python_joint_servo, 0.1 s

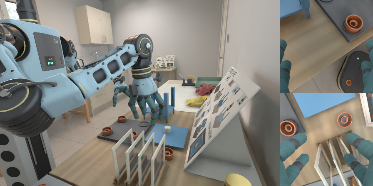R joints 42 39 -34 102 55 -108 86, 499 -232 147, 9 4 -100, 65 -76 2, 56, tips 19 -36 131, 19 36 131, -19 37 131, -19 -36 131. L joints -9 40 -8 123 -112 67 -127, 405 145 80, 28 -65 -71, -89 -46 7, 112, tips 19 66 131, 19 -66 131, -19 -66 131, -19 66 131. Torso joints 720. Base. Camera 459 -677 349, 4 96 -26, 100 -6 -6
right.servo_j([0.739, 0.679, -0.602, 1.774, 0.965, -1.890, 1.508])
right.gripper.move(0.056)
right.move_thumb(0.019, -0.036, 0.131)
right.move_index(0.019, 0.036, 0.131)
right.move_middle(-0.019, 0.037, 0.131)
right.move_ring(-0.019, -0.036, 0.131)
left.servo_j([-0.158, 0.701, -0.142, 2.153, -1.958, 1.177, -2.215])
left.gripper.move(0.112)
left.move_thumb(0.019, 0.066, 0.131)
left.move_index(0.019, -0.066, 0.131)
left.move_middle(-0.019, -0.066, 0.131)
left.move_ring(-0.019, 0.066, 0.131)
torso.move(0.720)
base.move(0.000, 0.000, 0.000)

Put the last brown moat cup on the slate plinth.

right.servo_j([0.872, 0.640, -0.744, 1.482, 0.981, -1.793, 1.208])
right.gripper.move(0.055)
right.move_index(0.019, 0.037, 0.131)
right.move_middle(-0.019, 0.036, 0.131)
left.servo_j([-0.158, 0.701, -0.142, 2.151, -1.957, 1.176, -2.217])
